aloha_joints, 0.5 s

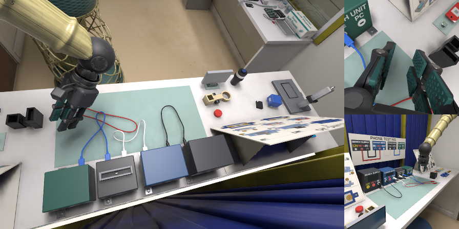R joints 136 30 23 114 -84 -79 -27, 670 -386 917, -4 -64 -77, -100 6 0, 31. Torso joints 569. Base. Camera 980 -389 1426, -17 45 -88, 73 65 20
[2.366, 0.531, 0.406, 1.983, -1.468, -1.380, -0.479, 0.28, 0.569, 0.000, 0.000, 0.000]

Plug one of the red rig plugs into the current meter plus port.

[2.353, 0.528, 0.416, 1.953, -1.243, -1.460, -0.249, 0.28, 0.569, 0.000, 0.000, 0.000]
